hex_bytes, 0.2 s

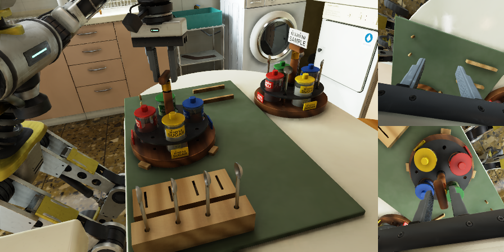R -72 206 548, 0 100 0, -98 0 21, 31. L -117 246 825, 0 100 0, 95 0 30, 59. Base. Camera 400, -4 53 84, 100 8 0

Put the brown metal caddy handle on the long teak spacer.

800800800800800800A66800800800800800800759800800800
